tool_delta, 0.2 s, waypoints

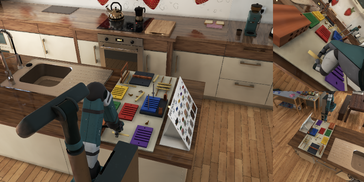R -137 1179 1134, -3 100 -2, 30 3 95, 1, tips 18 35 106, 19 56 107, 7 45 63. Base. Camera 1227, -1 59 81, 100 2 0

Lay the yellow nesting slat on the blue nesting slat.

R500535463500500501499t501504498i501497498m500500500 B500500500
